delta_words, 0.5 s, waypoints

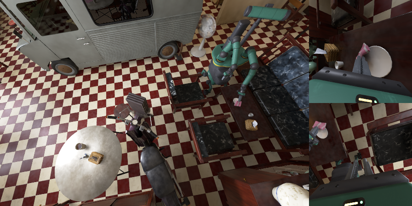R 943 1439 982, 0 100 0, -99 0 -13, 20. L 1304 1768 764, -5 71 -71, 5 71 70, 3. Base. Camera 2235, -5 92 40, 100 6 0

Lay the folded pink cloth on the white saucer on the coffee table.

R up 1 away 1 L right 4 down 16 away 52 tipaway 1 open 2 B500500500
